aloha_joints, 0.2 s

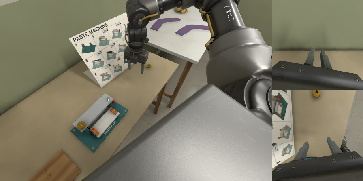R joints 112 43 -123 110 -68 9 31, 496 -328 919, 0 1 -100, -84 -55 0, 62. L joints 110 65 -122 117 -35 -41 -50, 616 422 990, 81 7 -58, 9 -100 0, 21. Torso joints 704. Base. Camera 109 -43 1390, 47 -35 -81, -59 -80 0
[1.917, 1.140, -2.136, 2.050, -0.610, -0.724, -0.875, 0.19, 1.953, 0.751, -2.145, 1.915, -1.185, 0.164, 0.535, 0.56, 0.704, 0.000, 0.000, 0.000]

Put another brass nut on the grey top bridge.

[1.917, 1.140, -2.136, 2.049, -0.610, -0.723, -0.875, 0.19, 1.964, 0.802, -2.227, 1.789, -1.153, 0.185, 0.241, 0.57, 0.704, 0.000, 0.000, 0.000]
